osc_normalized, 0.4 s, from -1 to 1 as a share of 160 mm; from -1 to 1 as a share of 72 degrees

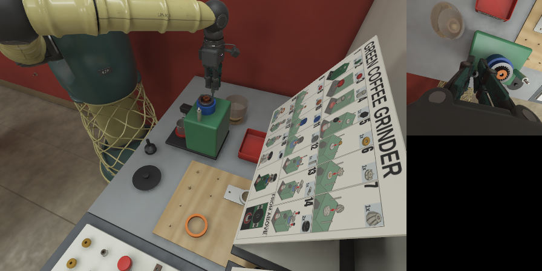R 579 308 1025, 0 0 -100, 55 -83 0, 9. Camera 1130 -86 1491, -56 35 -75, 55 84 -2

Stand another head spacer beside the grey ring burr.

[0.002, 0.001, -0.058, 0.000, 0.000, 0.000, 1.00]
